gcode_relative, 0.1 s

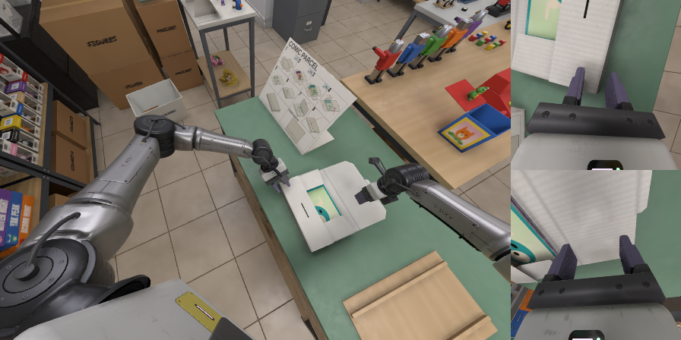R 594 -236 908, 0 -1 -100, 74 -68 1, 70. L 472 65 886, -12 -64 -76, -80 51 -31, 36. Base. Camera 213 32 1525, 37 22 -90, 52 -86 0

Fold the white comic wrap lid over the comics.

T1 G91 G1 X17.7 Y-2.4 Z-4.9 A1.0 B0.3 C2.1 S70.0
T2 G91 G1 X0.0 Y0.0 Z0.0 A0.0 B0.0 C0.0 S35.6
